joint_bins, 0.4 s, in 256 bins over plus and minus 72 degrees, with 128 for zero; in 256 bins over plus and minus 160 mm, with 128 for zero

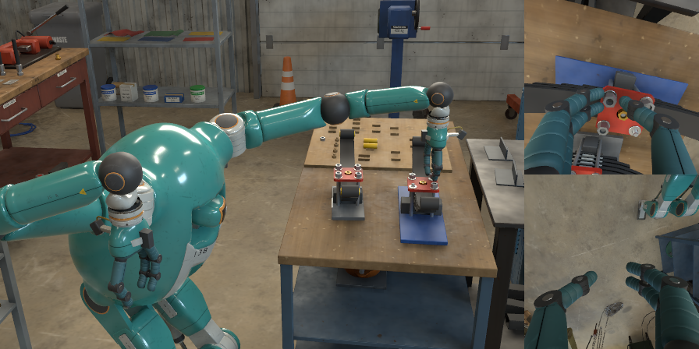R joints 115 136 -63 122 121 -108 -71, 267 -460 233, 0 0 -100, 0 100 0, 40, tips 0 -29 145, 12 28 146, -12 28 146. L joints 107 70 -62 45 -94 102 -67, 622 477 127, 0 1 -100, 41 -91 -1, 21, tips 0 19 146, 12 -18 146, -12 -18 147. Torso joints 382. Base. Camera 896 -1214 886, -40 82 -41, 91 42 -4

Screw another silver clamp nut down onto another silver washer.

128 128 128 128 128 128 128 82 128 128 128 128 128 128 128 128 128 128 127 129 127 127 128 217 42 128 128 128 128 128 128 128 128 128 128 128 128 128
